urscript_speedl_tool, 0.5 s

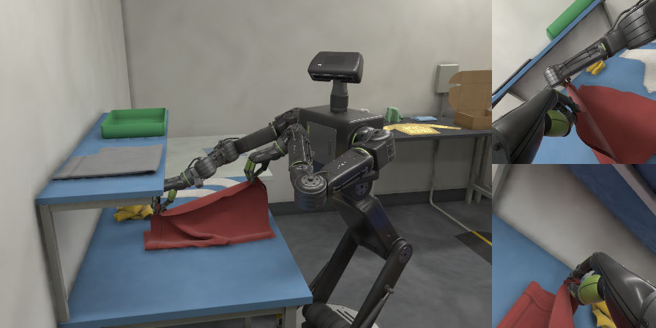R -320 625 1392, -40 92 -5, -91 -40 -14, 0, tips 17 43 122, 23 56 127, 9 54 127, -12 47 121, -27 49 109. L 24 540 1455, -24 97 0, 97 24 -1, 0, tips 14 -58 116, 26 -59 125, 3 -54 123, -12 -53 122, -28 -55 109. Base. Camera 1574, 0 31 95, 100 1 0

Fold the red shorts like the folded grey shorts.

speedl(in_tool([0.059, 0.007, 0.003, 0.00, 0.00, 0.00]), a=5) # right
rq_move(255) # right
set_thumb([0.000, 0.000, 0.000]) # right
set_index([0.000, 0.000, 0.000]) # right
set_middle([0.000, 0.000, 0.000]) # right
set_ring([0.000, 0.000, 0.000]) # right
set_little([0.000, 0.000, 0.000]) # right
speedl(in_tool([0.001, 0.000, 0.000, 0.00, 0.00, 0.00]), a=5) # left
rq_move(255) # left
set_thumb([0.000, 0.000, 0.000]) # left
set_index([0.000, 0.000, 0.000]) # left
set_middle([0.000, 0.000, 0.000]) # left
set_ring([0.000, 0.000, 0.000]) # left
set_little([0.000, 0.000, 0.000]) # left
set_base([-0.027, -0.050, 0.000])
